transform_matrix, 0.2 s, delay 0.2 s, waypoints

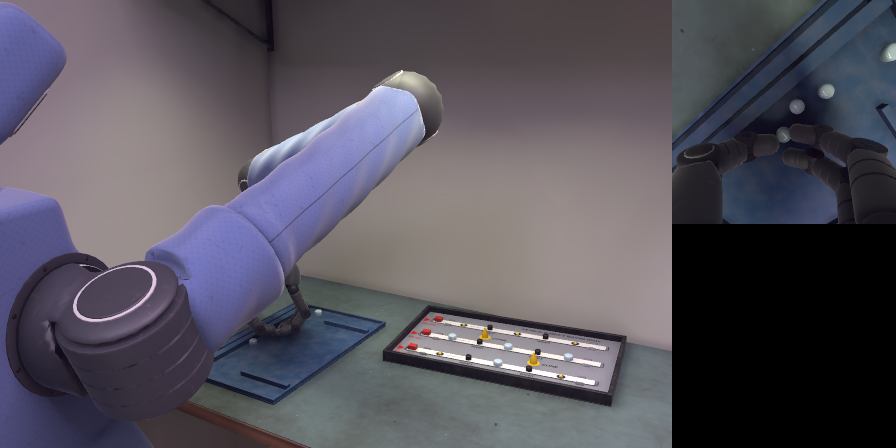R 763 27 17, 0 0 -100, 63 -78 1, 7, tips 0 -17 159, 15 15 161, -15 9 159. Base. Camera -411 -719 635, 86 44 -26, 44 -90 -3
matrix: 0.776 0.631 0.004 0.763 0.631 -0.776 -0.004 0.027 0.000 0.006 -1.000 0.017; gripper: 0.007; thumb: 0.000 -0.017 0.159; index: 0.015 0.015 0.161; middle: -0.015 0.009 0.159
base: 0.000 0.000 0.000

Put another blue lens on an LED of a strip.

matrix: 0.776 0.631 0.002 0.764 0.631 -0.776 -0.005 0.015 -0.002 0.006 -1.000 0.040; gripper: 0.003; thumb: 0.000 -0.015 0.158; index: 0.015 0.013 0.160; middle: -0.015 0.010 0.159
